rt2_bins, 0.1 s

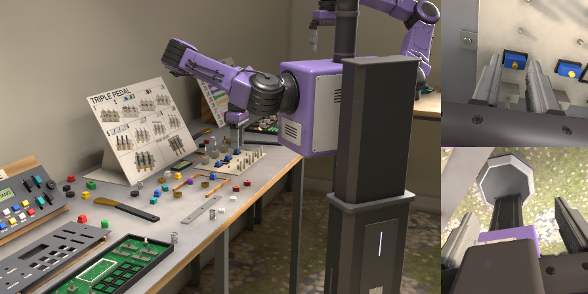R 334 -131 386, 0 0 -100, 0 -100 0, 94. L 453 146 42, 0 0 -100, -65 76 0, 31. Base. Camera -1207 917 597, 88 -37 -30, -39 -92 0

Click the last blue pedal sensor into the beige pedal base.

0 128 128 128 128 128 128 0 128 128 129 128 128 128 171 128 128 128
